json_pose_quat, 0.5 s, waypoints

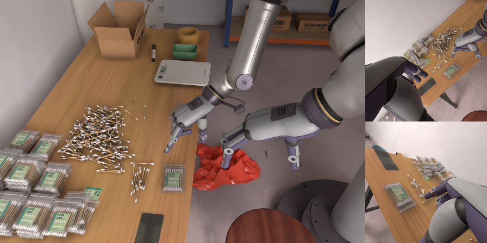R 632 -19 55, 17 10 -98, 87 46 19, 72, tips 17 -12 136, 28 115 137, 5 37 99, -11 31 88. L 471 201 259, 0 0 -100, -98 20 0, 106, tips 17 12 136, 28 -115 137, 6 -116 138, -18 -116 134. Camera 593 578 695, 6 -73 -68, -100 -6 -1
{"right": {"position": [0.632, -0.019, 0.055], "rotation": [0.049, 0.512, 0.854, 0.085], "gripper": 0.072, "thumb": [0.017, -0.012, 0.136], "index": [0.028, 0.115, 0.137], "middle": [0.005, 0.037, 0.099], "ring": [-0.011, 0.031, 0.088]}, "left": {"position": [0.471, 0.201, 0.259], "rotation": [0.000, -0.632, 0.775, 0.000], "gripper": 0.106, "thumb": [0.017, 0.012, 0.136], "index": [0.028, -0.115, 0.137], "middle": [0.006, -0.116, 0.138], "ring": [-0.018, -0.116, 0.134]}}

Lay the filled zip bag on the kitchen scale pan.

{"right": {"position": [0.635, -0.013, 0.028], "rotation": [0.053, 0.508, 0.855, 0.094], "thumb": [0.016, -0.012, 0.136]}}
